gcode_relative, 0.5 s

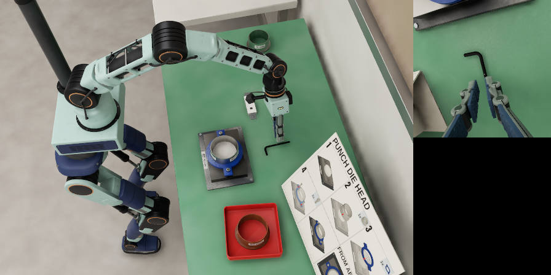R 631 -77 56, 7 -28 -96, -17 94 -29, 14. Base. Camera 446 -937 1446, -4 53 -85, 100 -6 -8

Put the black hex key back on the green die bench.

G91 G1 X-9.8 Y-8.3 Z8.1 A14.9 B-11.6 C0.5 S19.0
